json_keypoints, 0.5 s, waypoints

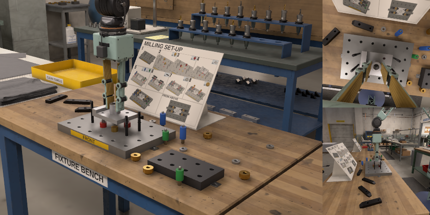R 840 30 968, 0 0 -100, -1 -100 0, 37. Camera -124 -1056 1436, 70 63 -32, 67 -74 1
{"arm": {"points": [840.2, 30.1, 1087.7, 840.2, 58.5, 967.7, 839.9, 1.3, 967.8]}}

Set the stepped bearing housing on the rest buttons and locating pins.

{"arm": {"points": [840.1, 29.9, 1079.7, 839.9, 40.4, 959.7, 840.1, 19.4, 959.7]}}
